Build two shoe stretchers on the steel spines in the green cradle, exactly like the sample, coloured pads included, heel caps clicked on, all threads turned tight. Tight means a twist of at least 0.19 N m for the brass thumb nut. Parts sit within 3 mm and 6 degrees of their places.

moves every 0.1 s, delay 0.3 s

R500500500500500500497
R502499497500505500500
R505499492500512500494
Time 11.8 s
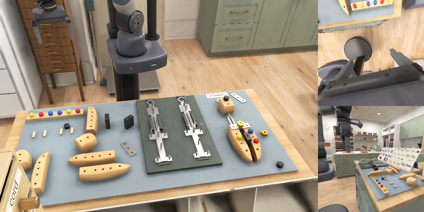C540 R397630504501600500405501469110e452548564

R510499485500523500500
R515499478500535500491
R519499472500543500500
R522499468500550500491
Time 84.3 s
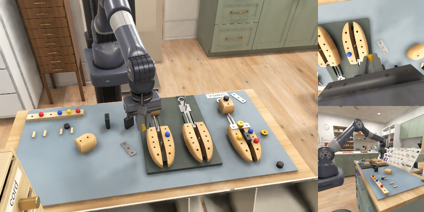C540 R491665412499600501406500465017e463577486

hold
hold
hold
hold
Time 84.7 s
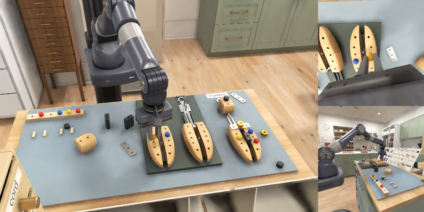C540 R498672409500600500409500459017e468583483

R498499501
hold
R498499501
hold
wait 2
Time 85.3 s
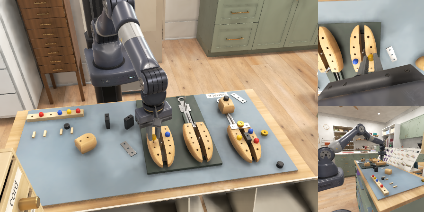C540 R498672409500600500409500459017e467582483

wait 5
R499501500
R499503500
R499505500
R499506501
R499508501
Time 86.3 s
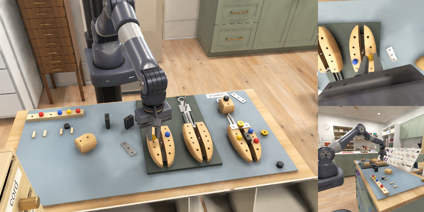C540 R497673409500600500409500459017e467583483

R500509501
R500506500
hold
hold
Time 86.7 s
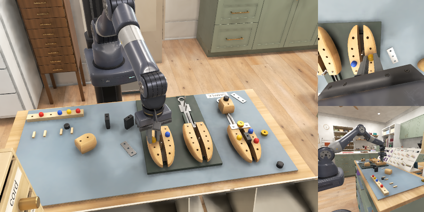C540 R497676409500600500409500459017e468584482

R499500501500500500510
hold
hold
hold
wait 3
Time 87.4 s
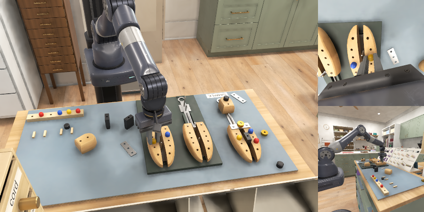C540 R497677409500600500409500459017e468584482

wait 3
R499489500
R498478501
R492472504500502499500
R483472507500504500500
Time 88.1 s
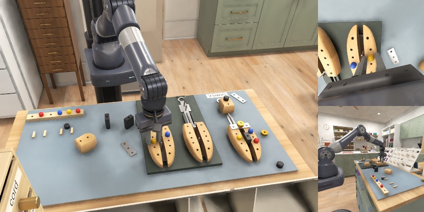C540 R497677409500600501409500459027e468584482

R468476512500506500500
R455483517500509500500
R445491521500511500500
R443497522500512500500
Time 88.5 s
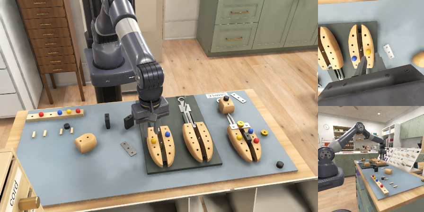C540 R494666410500600500408500462027e465579485

R441499523500512500500
R441499522500512500497
R440500523501512501497
R440500523501512501500
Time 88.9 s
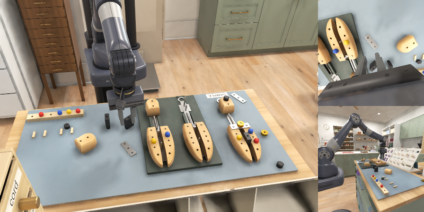C540 R469662420501600500402501479027e451565496

R442499522500512500500
R440499523500513500500
R442500522500512501500
R441500522500512501500
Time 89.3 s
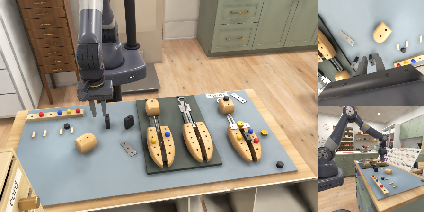C540 R443662430501600500400501497024e439559504

R441501522501512500500
R442504522501512500500
R443509522500512501500
R444515522500512501500
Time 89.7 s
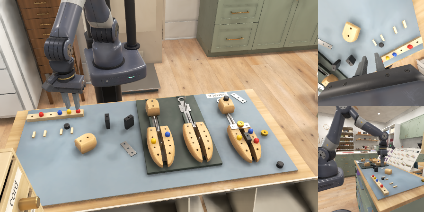C540 R418662440501600500401501515024e430556510

R450523519500511501500
R460528515500508501500
R475526509500505500500
R489519504
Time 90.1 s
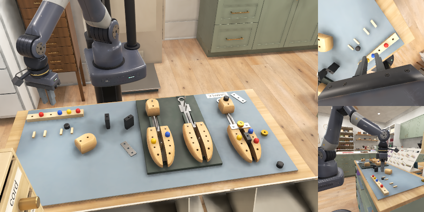C540 R396666448501600500405501531024e423556511

R497510502500501501500
hold
hold
R500499500
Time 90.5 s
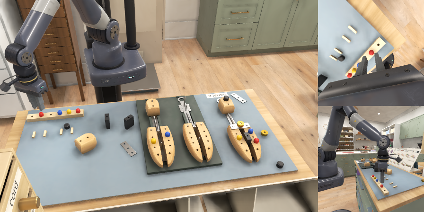C540 R384677452501600500408501539024e415560507

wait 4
R501500500
R502500500
hold
hold
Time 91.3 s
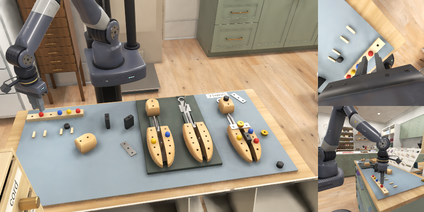C540 R384677453500600500408500539024e415561507

hold
R500507501
R500514501
R500518500
R500516500
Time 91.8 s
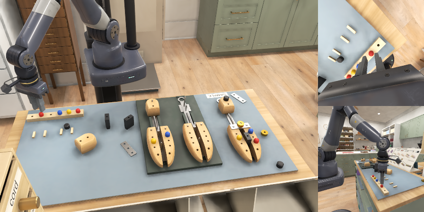C540 R384679453500600500408500539024e415561506

R500510501
hold
hold
R501499500500500500487
